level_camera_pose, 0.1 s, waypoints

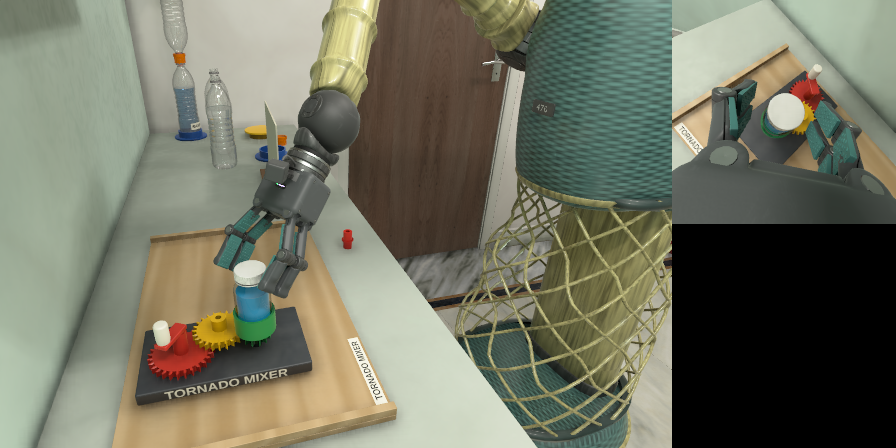R -109 324 495, -43 74 -52, -77 0 64, 76. Camera 478, 0 45 89, 100 0 0
R473581374457574448423500564076

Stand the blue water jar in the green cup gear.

R476571378457574449423499564108
